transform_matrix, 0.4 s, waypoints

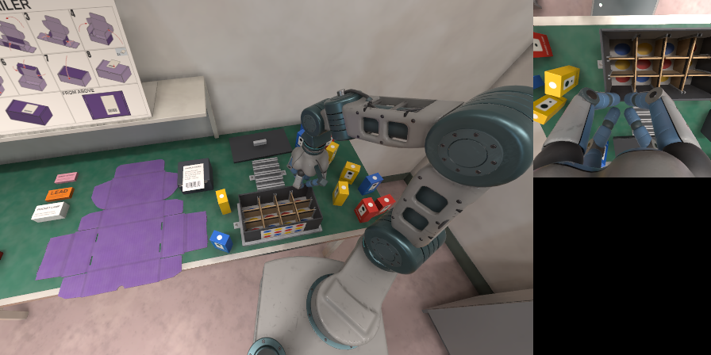R 413 93 149, 0 1 -100, 47 88 0, 17, tips 0 -18 157, 18 0 157, 0 18 156, -18 0 157. Base. Head 6 56. Camera 10 171 743, 56 6 -83, 11 -99 0
matrix: -0.881 0.473 -0.001 0.413 0.473 0.881 0.006 0.093 0.004 0.005 -1.000 0.149; gripper: 0.017; thumb: 0.000 -0.018 0.157; index: 0.018 0.000 0.157; middle: 0.000 0.018 0.156; ring: -0.018 0.000 0.157
base: 0.000 0.000 0.000
head: 0.113 0.976

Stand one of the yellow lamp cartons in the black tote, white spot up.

matrix: -0.877 0.481 0.000 0.451 0.481 0.877 -0.003 0.071 -0.001 -0.002 -1.000 0.151; gripper: 0.020; index: 0.019 0.000 0.157; middle: 0.000 0.020 0.158; ring: -0.020 0.000 0.157
